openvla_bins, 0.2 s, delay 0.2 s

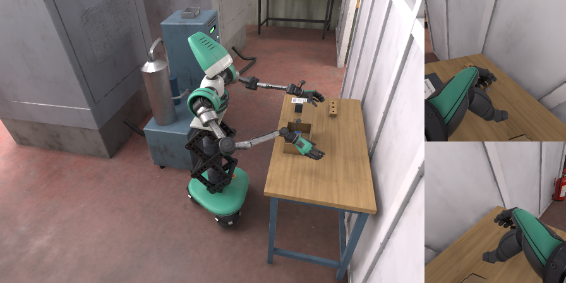R 605 44 1646, 86 25 44, 23 59 -78, 78, tips 15 0 124, 21 93 126, 4 93 126, -12 94 122, -27 91 108. L 753 -276 2023, 62 76 -16, -73 49 -48, 77, tips 15 -1 124, 21 -93 126, 4 -93 125, -12 -94 122, -27 -91 108. Base. Camera 1302, -9 -77 -63

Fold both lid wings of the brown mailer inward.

120 120 140 130 140 140 206 128 128 128 128 128 128 128 128 128 128 128 128 128 128 128 114 134 124 126 112 120 206 128 128 128 128 128 128 128 128 128 128 128 128 128 128 128 128 128 128
